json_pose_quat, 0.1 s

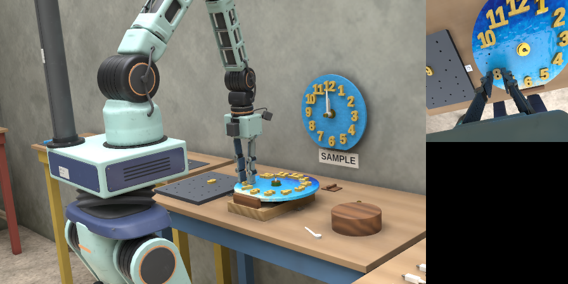R 416 61 80, 0 1 -100, 4 -100 -1, 25. Base. Camera -623 -1126 535, 60 77 -21, 77 -63 -8
{"arm": {"position": [0.416, 0.061, 0.080], "rotation": [0.005, -1.000, -0.021, 0.000], "gripper": 0.025}, "base": [0.000, 0.000, 0.000]}

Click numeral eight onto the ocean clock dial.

{"arm": {"position": [0.415, 0.061, 0.080], "rotation": [0.001, -1.000, -0.022, 0.003], "gripper": 0.034}}
